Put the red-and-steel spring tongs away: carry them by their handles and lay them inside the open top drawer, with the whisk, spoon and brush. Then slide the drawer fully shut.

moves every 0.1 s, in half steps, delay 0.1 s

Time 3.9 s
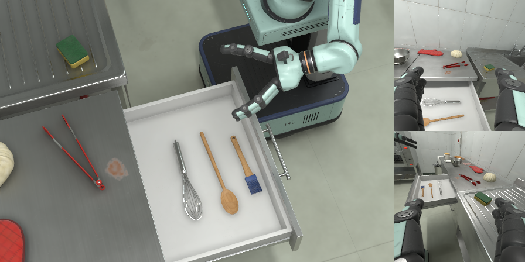C562 R435882598494538408400498506152t500408677i515590678m485590678e488794704 L515860476405528489483481597152t500592677i515409678m485409678e581786554

hold
L489504498499502498500t500496500i500504500m500504500
L472512495496506498500t500493500i500508500m500508500
L453520492495510496500t500490500i500510500m500510500
L438526488492514496500t500490500i500510500m500510500
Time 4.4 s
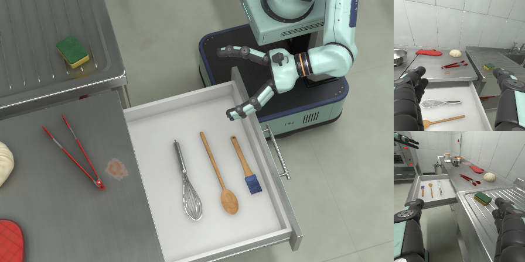C562 R435882598493538408400498506152t500408677i515590678m485590678e488794704 L511862476405529491486483597148t500586677i515416678m485416678e580787552

L424534485490516492500t500491500i500510500m500510500
L411538484489518491500t500493500i500510500m500510500
L405540483489520491500t500494500i500510500m500510500
L404542482487520492500t500494500i500511500m500511500
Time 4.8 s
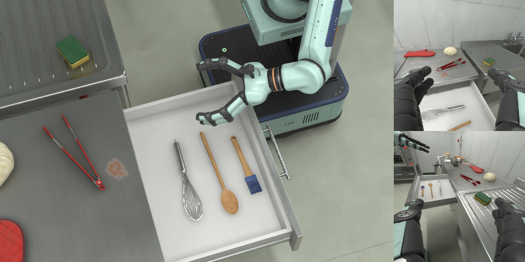C562 R435882598493538408400498506152t500408677i515590678m485590678e488794704 L493870473406534502499490600123t500575677i515429678m485429678e576790541

L404542482487518492500t500493500i500511500m500511500
L405540483487518492500t500493500i500511500m500511500
L404538485487518492500t500492500i500504500m500504500
L404540482487518492500t500492500i500504500m500504500
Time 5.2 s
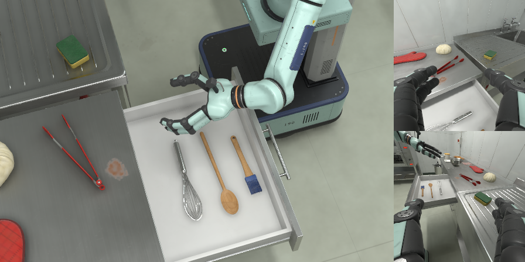C562 R435882598493538408400498506152t500408677i515590678m485590678e488794704 L473879469409540513514499599102t500567677i515442678m485442678e567797526

L404540482487518492500t500491500
L405542483486520490500t500499500i500505500m500505500
L404540485486520490500t500488499i500514499m500514499
L402540483487518492500t500501500i500500499m500500499
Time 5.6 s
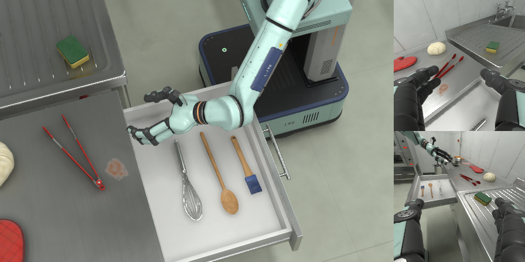C562 R435882598493538408400498506152t500408677i515590678m485590678e488794704 L452888466415547523530507595091t500559677i515446678m485446678e555807514

L404540482487518492500t500501500i500497500m500497500
L404542482487518492500t500503499i500493500m500493500
L408540484487518492500t500500499
L416536485488516494500t500499500
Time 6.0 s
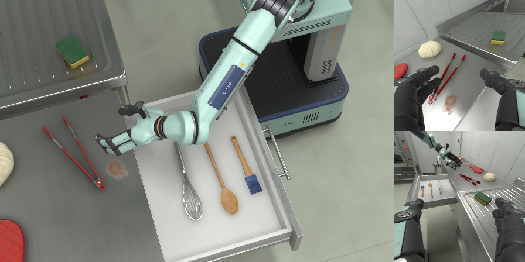C562 R435882598493538408400498507152t500408677i515590678m485590678e488794704 L431897462422555531545513589089t500558676i515446678m485446678e538821505

L425532487489514495500
L436528489491512494500
L444524490492510496500
L450520488493508497500
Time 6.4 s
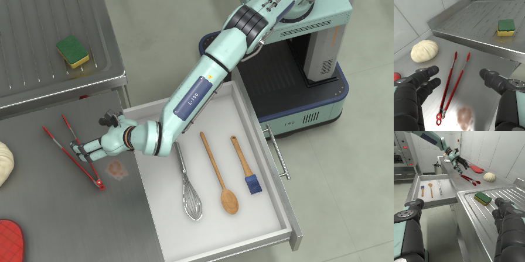C562 R435882598493538408400498507152t500408677i515590678m485590678e488794704 L415904460429561536555516582089t500557677i515445678m485445678e522838501

L457518491493506497500
L464516494493506497500
L471510496496506498500
L483506497
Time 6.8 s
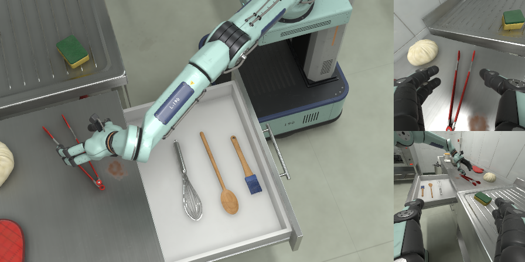C562 R435882598493538408400498506152t500408677i515590678m485590678e488794704 L407908458433564537561518578089t500557677i515445678m485445678e511854501

hold
hold
hold
L493516505t500498500i500503500m500503500
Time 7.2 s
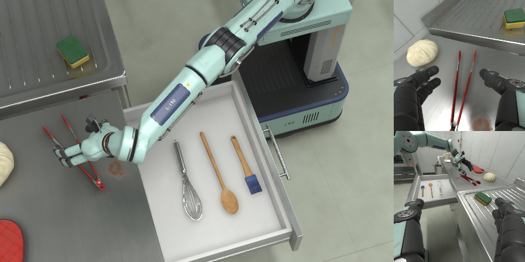C562 R435882598494538408400498506152t500408677i515590678m485590678e488794704 L406908458433564538561518577089t500557677i515445678m485445678e508861501

L487532509t500494500i500506500m500506500
L481542511t500491500i500510500m500510500
L482542510t500489500i500511500m500511500
L486538508t500495500i500505500m500505500
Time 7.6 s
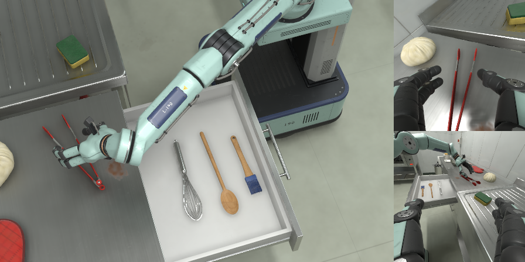C562 R435882598494538408400498506152t500408677i515590678m485590678e488794704 L403915460433564538561518577075t500550677i515452678m485452678e507863501

L492530506t500495499i500504500m500504500
L495526503t500495499i500504500m500504500
L497526502t500499500i500501500m500501500
L496524501t500497500i500503500m500503500
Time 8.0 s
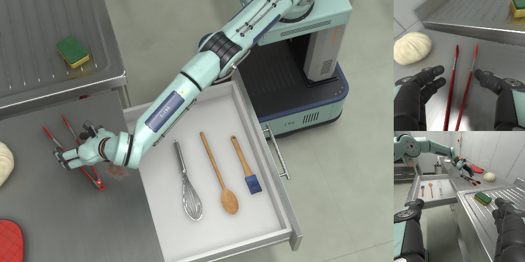C562 R435882598494538408400498506152t500408677i515590678m485590678e488794704 L401922461433564538561518577062t500543676i515458678m485458678e505866501

L496520501t500501500i500500501m500500501
L498512501
Li500499500m500499500
Lt500501501
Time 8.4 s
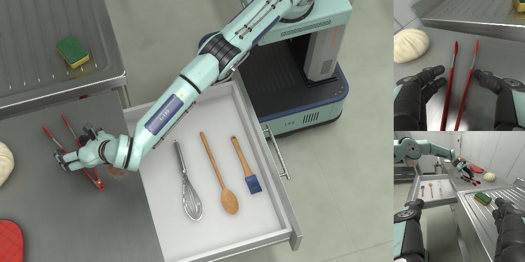C562 R435882598494538408400498506152t500408677i515590678m485590678e488794704 L400926461433564538561518577062t500543676i515458679m485458679e505869501

hold
Lt500499501i500502500m500502500
Lt500496500i500506500m500506500
Lt500492500i500509500m500509500
Lt500490500i500511500m500511500
Lt500489500i500511500m500511500
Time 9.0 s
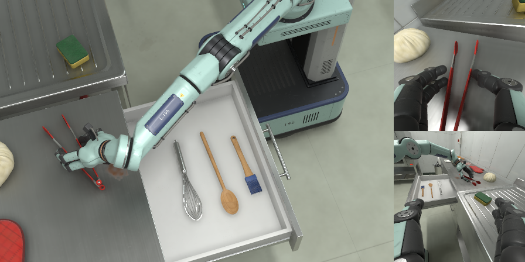C562 R435882598494538408400498506152t500408677i515590678m485590678e488794704 L400926461433564538561518577050t500538677i515465678m485465678e505869501

Lt500501500i500511500m500500499
Lt500498499i500501500m500503499
Lt500494498i500501499m500506498
Lt500489497i500503498m500510498
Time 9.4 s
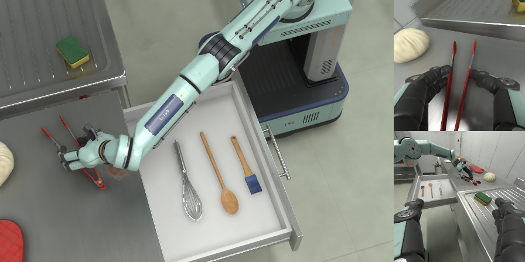C562 R435882598494538408400498506152t500408677i515590678m485590678e488794704 L400926461433564538561518577042t500535677i515473678m485466678e505869501

Lt500488497i500506498m500512498
Lm500511498
L500498500t500492498i500505499m500512497
L500496500i500504499m500511497
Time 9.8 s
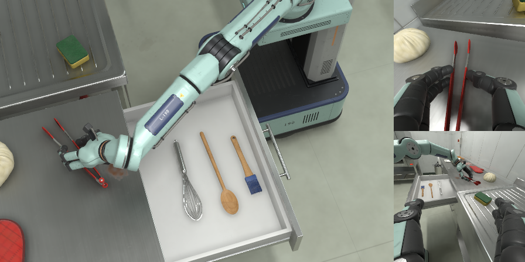C562 R435882598494538408400498506152t500408677i515590678m485590678e488794704 L400926461433564538561518577028t500525675i515478676m485472677e505869501

Lt500493499i500504499m500509498
Lt500493499i500503500m500507499
Li500503500m500506499
Lt500494499i500503500m500507499
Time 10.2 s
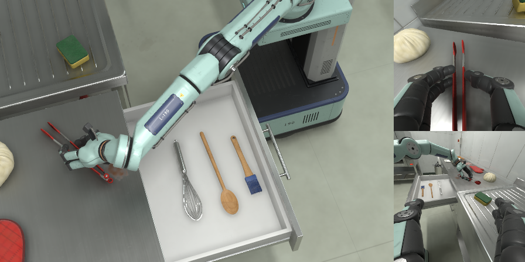C562 R435882598494538408400498506152t500408677i515590678m485590678e488794704 L400926461433564538561518577018t500521675i515483676m485477677e505869501

Lt500494499i500503500m500508499
Li500503499m500509498
Lt500494499i500503500m500509498
hold
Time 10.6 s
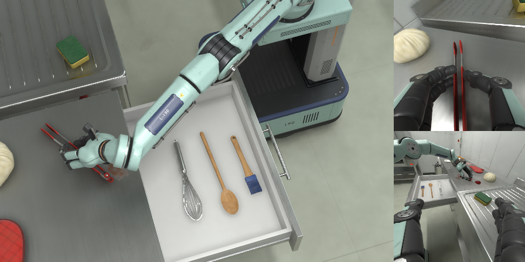C562 R435882598494538408400498506152t500408677i515590678m485590678e488794704 L400925461433564538561518577013t500519675i515486675m485480677e505869501

L500496500t500497499i500500501m500505499
L500484500t500499500m500503500
L501470502t500500501i500498501m500502500
L507464503500496500500t500500501i500497502m500502500
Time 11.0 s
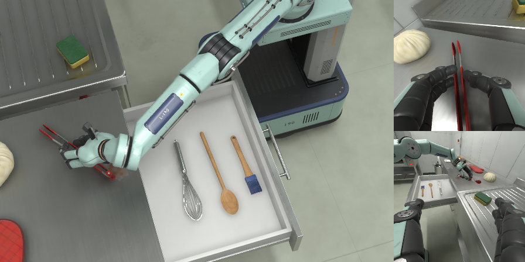C562 R435882598494538408400498506152t500408677i515590678m485590678e488794704 L400923461433564538561518577013t500519676i515487676m485480678e505868501

L512464504500492500500t500499500i500497501
L518466505500488500500t500499499m500502499
L522474507500484500500t500499499i500498500
L525480507500482500500
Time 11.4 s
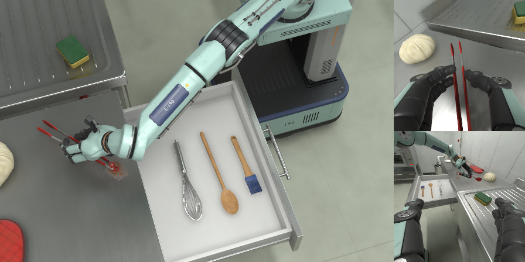C562 R435882598494538408400498506152t500408677i515590678m485590678e488794704 L403916462431564533555518581019t500522677i515484677m485478679e509854502

L526480509500480500500
L531478510499476498500t500498499
L535474512499474498500
L541472513500470500500m500503499
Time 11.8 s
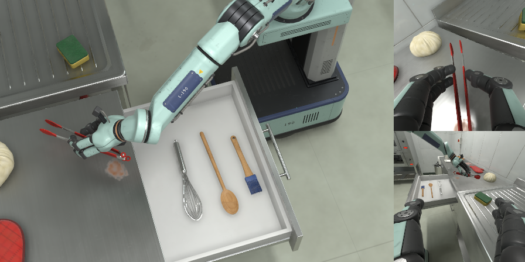C562 R435882598494538408400499506152t500408677i515590678m485590678e488794704 L409912464426564520541518590021t500524677i515483677m485478679e519835505

L545474515500466500500
L546476517499464498500
L546478517499464498500t500496499m500504499
L548482516502464499500m500505499
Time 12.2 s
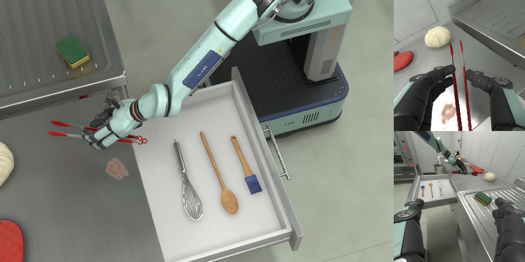C562 R435882598494538408400498506152t500408677i515590678m485590678e488794704 L418907466423564500516519597022t500524677i515482677m485477679e530818511

L551486513502466499500i500501500
L542490512500472500500
L527496508500480500500
L517500507499486498500i500499501m500504499
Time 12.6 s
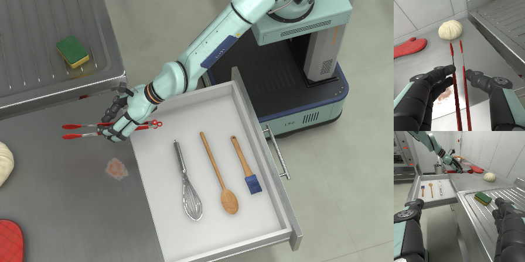C562 R435882598494538408400498506152t500408677i515590678m485590678e488794704 L428904469425564483493518598020t500523677i515483677m485477679e541808517

L516504509500490497500
L517506510502490496500t500498499i500499500e530506484
L517502507502490499500e542514473
L520496503498486501500e551518469
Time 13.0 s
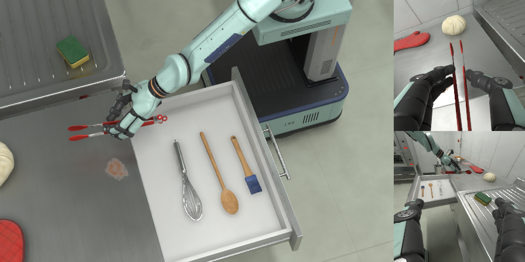C562 R435882598494538408400498506152t500408677i515590678m485590678e488794704 L431905470428565478486518597021t500524677i515482678m485477679e546807516

L529496507498480501500e553514475
L534494510498476501500t500496499e543506485
L536498514500474500500i500501500e531498495
L542504515500470500500e519492506
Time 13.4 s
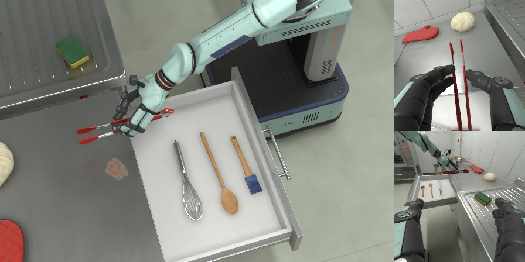C562 R435882598494538408400498506152t500408677i515590678m485590678e488794704 L438904471432565466471519594022t500524677i515482678m485477679e556810511

L548504516500466500500
L551502518500464500500
L551504518500464500500i500499500
L550506516500464500500t500497500
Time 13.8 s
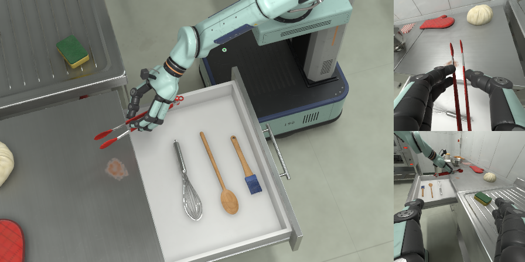C562 R435882598494538408400498506152t500408677i515590678m485590678e488794704 L449905474442564450448518583021t500523677i515483678m485477679e559807514

L550506516500464500500
L552506515500462497500
L552506515500462497500t500497499e485496506
L550506516500462497500
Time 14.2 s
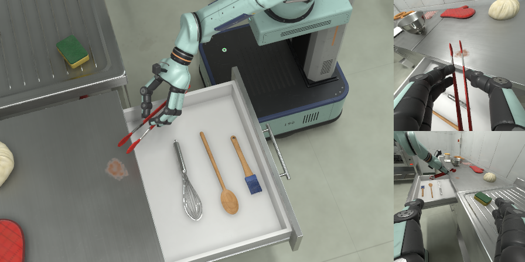C562 R435882598494538408400498506152t500408677i515590678m485590678e488794704 L460906477457564436427518566021t500524678i515482678m485477679e557804518

L550506516500462500500
L550506516499464498500
L552506515500464497500
L551506513500462497500
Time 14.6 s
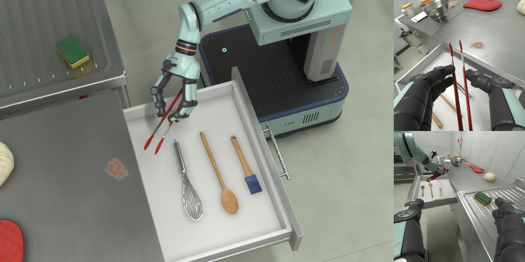C562 R435882598494538408400498506152t500408677i515590678m485590678e488794704 L472907480476564427412518545021t500524678i515482678m485477679e554803519

L551506513500462497500
L549506514502462499500
L549506514500462500500e476508497
L551506513499462498500e475510496
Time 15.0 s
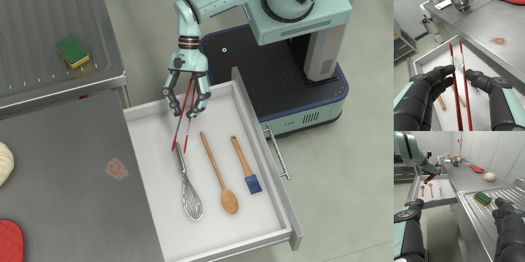C562 R435882598494538408400498506152t500408677i515590678m485590678e488794704 L484908483499564423403517516021t500524678i515482678m485477679e548803520

L551508513500462497500
L549506514502460499500
L549506514502462499500
L547506511502466499500
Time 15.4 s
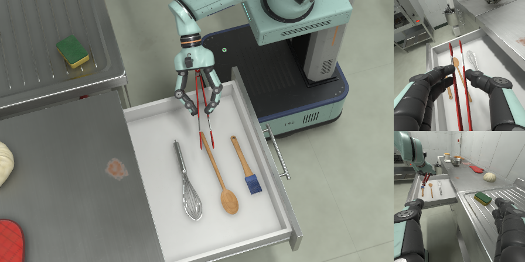C562 R435882598493538408400498506152t500408677i515590678m485590678e488794704 L495909486517564425402518492021t500524678i515482678m485477679e545804520

L541504510500470497500
L533504509500474497500
L522504507500482500500
L510500503500490500500
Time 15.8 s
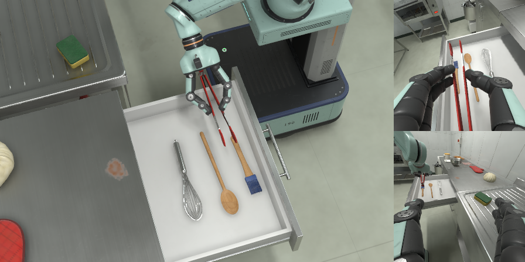C562 R435882598494538408400498506152t500408677i515590678m485590678e488794704 L503910488533564431406518473021t500524678i515482678m485477679e543804521

hold
L500500500
hold
hold
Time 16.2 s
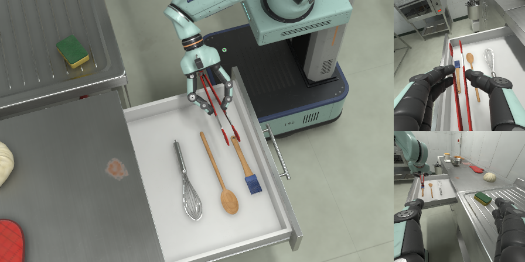C562 R435882598494538408400498506152t500408677i515590678m485590678e488794704 L504911488535564432406518470021t500524678i515482678m485477679e542804521

L500518497e495514486
L501538494500502500500e484526474
L500558490e473536468
L500572490500502500500e465546464
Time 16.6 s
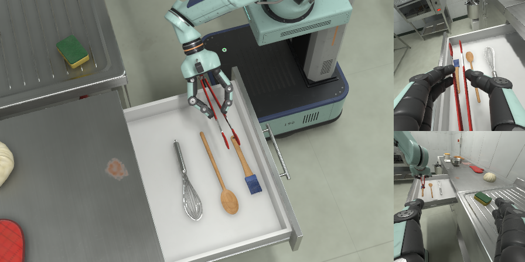C562 R435882598493538408400498506152t500408677i515590678m485590678e488794704 L504916487534564431406518471021t500524678i515482678m485477679e541807518

L501586487500502500500e461556459
L501590487500504500500e460562457
L501588487e464564459
L502582489e469562463
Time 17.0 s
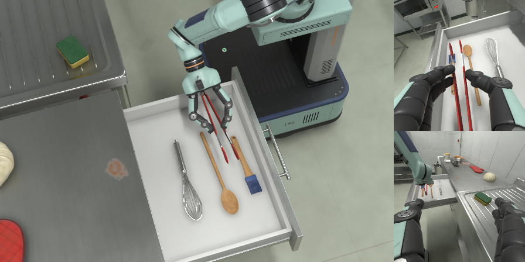C562 R435882598493538408400498506152t500408677i515590678m485590678e488794704 L504935484534564431406519472021t500524678i515482678m485477679e532819510

L508572490501502502500e478556469
L510562490e486546473
L510550493e491540480
L508542494
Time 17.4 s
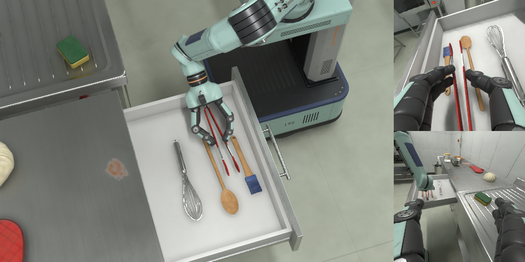C562 R435882598493538408400498506152t500408677i515590678m485590678e488794704 L506950482533564431406519473021t500524678i515482678m485477679e526832503

L508536497
L507530500
L506526501
L504524502
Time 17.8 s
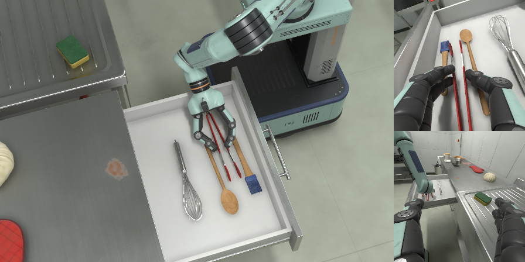C562 R435882598494538408400498506152t500408677i515590678m485590678e488794704 L507958481533564431406518473021t500524678i515482678m485477679e524839500

L501514502
hold
hold
Lt500499499m500502499
Lt500499500m500500501
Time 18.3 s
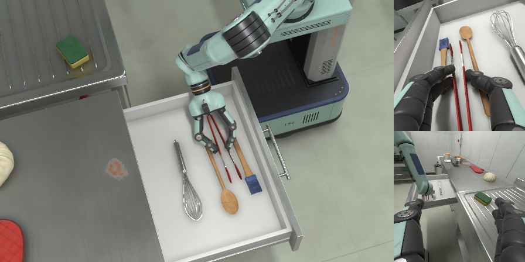C562 R435882598494538408400498506152t500408677i515590678m485590678e488794704 L507960481533564431406518473021t500523677i515482678m485477679e523841499

Lt500501500i500499500m500499500
hold
Lt500501500i500498500m500500499
Li500498500m500501499
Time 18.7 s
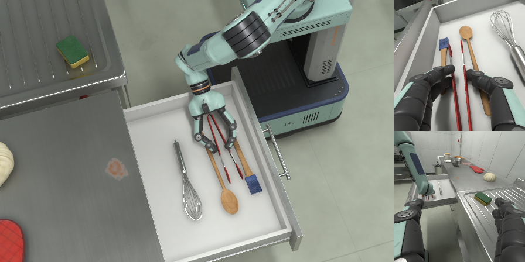C562 R435882598494538408400498506152t500408677i515590678m485590678e488794704 L507960482533564431406518473025t500526678i515481678m485474680e523841499

Lt500504499i500494500m500498499
Lt500507499i500491501m500495499
Lt500510498i500488500m500492498
Lt500512498i500488500m500490498
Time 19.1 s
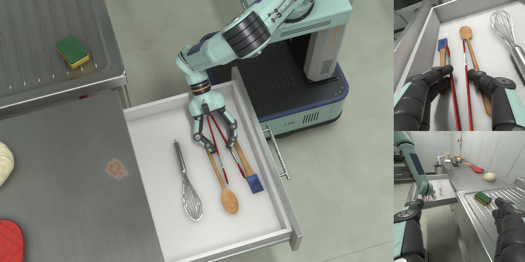C562 R435882598494538408400498506152t500408677i515590678m485590678e488794704 L507960482532564431406518473036t500531677i515476678m485469679e523841499

Li500490500m500491498
Lt500503500m500496500
L499494498t500498501m500501501
L497482500e510488500
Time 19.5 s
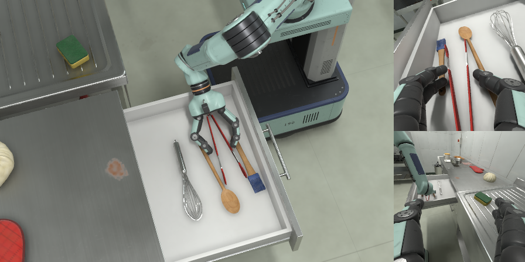C562 R435882598494538408400498506152t500408677i515590678m485590678e488794704 L507960482532564431406518473057t500542676i515463678m485460677e523841499

L496470501e513478505
L496462501e512470511
L492454503e513462515
L487444502500502500500e515456519
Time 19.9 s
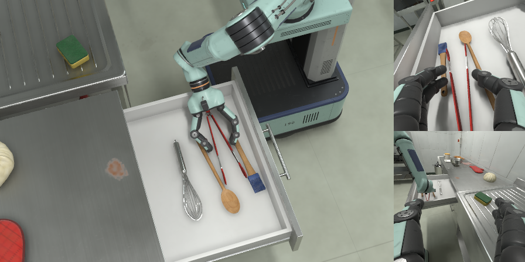C562 R435882598494538408400498506152t500408677i515590678m485590678e488794704 L507955481532564431406518473054t500539677i515463678m485462678e525837500

L494444485500504500500e532454514
L508452455500508503500e557458504
L518462429500514503500e575462496
L527466413500516503500e586466494
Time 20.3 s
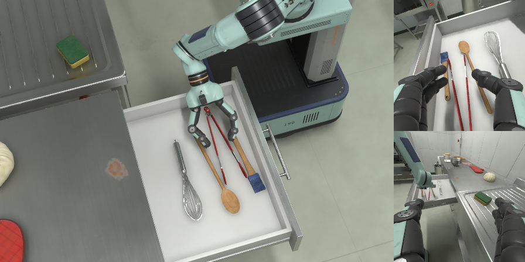C562 R435882598494538408400499506152t500408677i515590678m485590678e488794704 L506943477529565430404518476054t500539677i515463678m485462678e533827503

L529468406501518504500
L531470405501518504500
L531470405501518504500
L528470404501518504500e572474513
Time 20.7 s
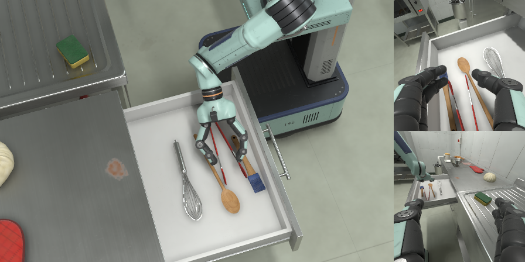C562 R435882598494538408400498506152t500408677i515590678m485590678e488794704 L511937458519566427402516488054t500539677i515462678m485462678e551820503

L536470409501520504500e572474515
L551472416499522506500
L566476434499522506500
L582484460499520506500
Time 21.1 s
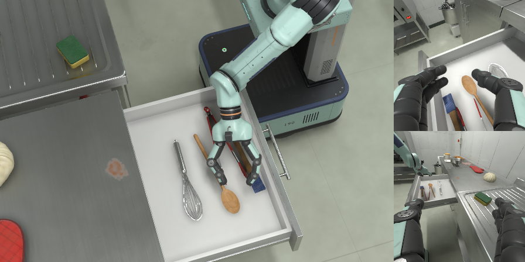C562 R435882598494538408400498506152t500408677i515590678m485590678e488794704 L519930438507566425401513502054t500539677i515462678m485462678e565813506

L591492483501520504500
L588498500501518504500
L582500509501514504500
L574500512501512504500
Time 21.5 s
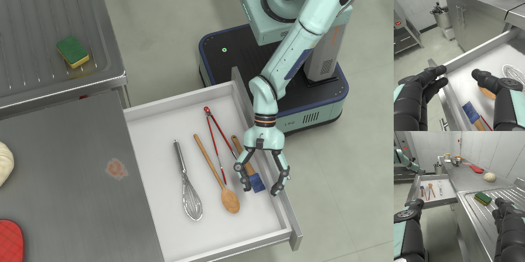C562 R435882598494538408400498506152t500408677i515590678m485590678e488794704 L537928432494566425402510516054t500539677i515462678m485462678e577806515

L571500511500512503500e540488526
L567500509500512503500e539492524
L567500509501512502500e535492522
L565500508501512502500
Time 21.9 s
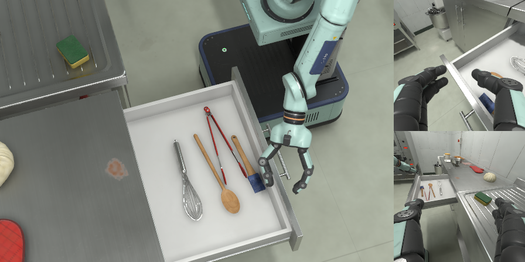C562 R435882598494538408400499506152t500408677i515590678m485590678e488794704 L553928435486566426403508525054t500539677i515462678m485462678e585803521

L565500508500510503500
L563502510500512503500
L561504511500514503500
L561508514500512503500
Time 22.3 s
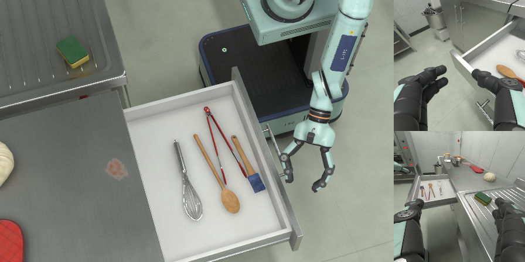C562 R435882598494538408400498506152t500408677i515590678m485590678e488794704 L567928437479566428406506533054t500539677i515462678m485462678e592802525

L560514516500514503500
L552536529501520504500
L539562546501524504500e552542476
L512580552501522504500e540552460
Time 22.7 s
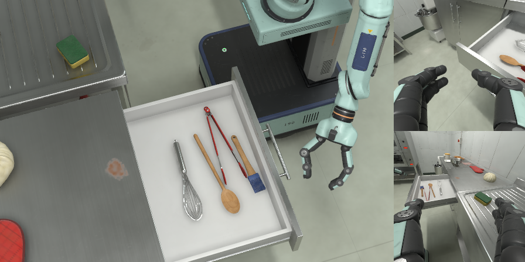C562 R435882598494538408400499506152t500408677i515590678m485590678e488794704 L579932441470566431410504543054t500539677i515462678m485462678e603806526

L488584552501520504500e526558450
L478578549501518504500e515558448
L478570542501514502500e509554450
L482556534501510502500e503546459
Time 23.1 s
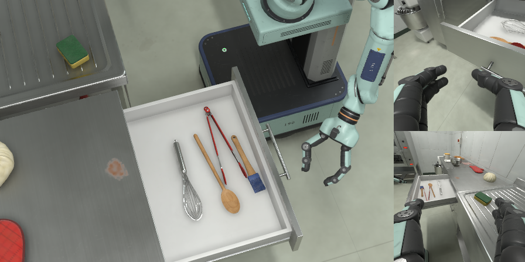C562 R435882598494538408400498506152t500408677i515590678m485590678e488794704 L579950453457564436418501557054t500539677i515462678m485462678e610818516

L487542526501508502500e500538468
L493522515e497518482
hold
L500500500
